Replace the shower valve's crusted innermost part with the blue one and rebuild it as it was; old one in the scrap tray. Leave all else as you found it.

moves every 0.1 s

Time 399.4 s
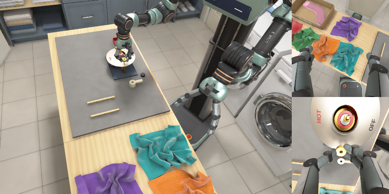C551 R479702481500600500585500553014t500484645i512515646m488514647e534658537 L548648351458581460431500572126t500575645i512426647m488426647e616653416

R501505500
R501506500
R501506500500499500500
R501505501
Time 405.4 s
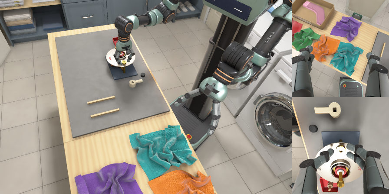C551 R479706481500600500413500451031t500475646i512523647m488523647e535658537 L548648351458581460431500572126t500575645i512426647m488426647e616653416

R501499500500444500500
R501499501500443500500
R501499501500443500500
R501499501500444501500
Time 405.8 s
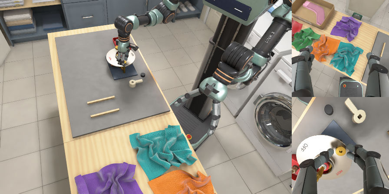C551 R479706481500600500474500403031t500475646i512523647m488523647e535658537 L548648351458581460431500572126t500575645i512426647m488426647e616653416

R501499500500443501500
R501499500500443500500
R501499500500443500500
R500499501500444500500
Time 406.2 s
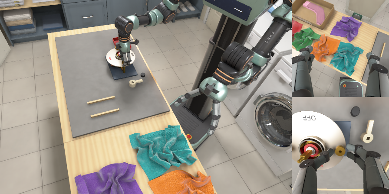C551 R479706481500600500552500414031t500475646i512523647m488523647e535658537 L548648351458581460431500572126t500575645i512426647m488426647e616653416

R501499501500443500500
R501499501500443500500
R501500500500443500500
R501500500500444500500
